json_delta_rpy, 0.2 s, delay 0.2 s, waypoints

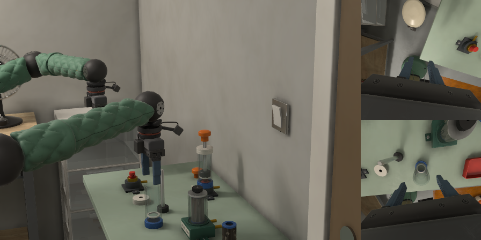R 687 -517 158, 0 0 -100, 0 -100 0, 78. L 680 20 183, 0 0 -100, 0 -100 0, 38. Camera 155 -1963 724, 39 89 -25, 91 -40 -2

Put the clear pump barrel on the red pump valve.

{"right": {"position": {"x": -0.1, "y": -0.1, "z": -10.0}, "rotation": {"roll": -0.1, "pitch": -0.1, "yaw": 0.0}}, "left": {"position": {"x": 0.5, "y": -0.1, "z": -0.1}, "rotation": {"roll": 0.2, "pitch": 0.0, "yaw": 0.0}}}
